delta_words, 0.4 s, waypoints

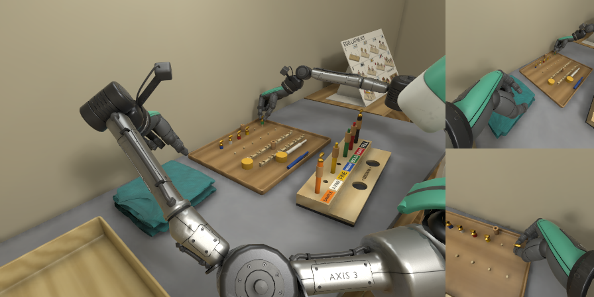R 128 444 1049, -35 87 -36, -72 0 70, 0, tips 15 38 124, 16 56 126, 6 44 69, -10 40 61, -21 40 55. L -115 295 563, 52 82 22, 39 0 -92, 14, tips 15 -27 124, 15 -67 126, 6 -44 74, -10 -40 66, -21 -40 59. Base. Camera 489, -3 48 88, 100 7 0

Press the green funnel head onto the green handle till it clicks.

R right 30 up 30 near 50 open 1t500505499i501495499m500500498r500501498l500500500 L right 1 down 1 near 1 cw 1 tipleft 1 open 1t500501500i500500500m500500500r500500500l500500500 B500500500
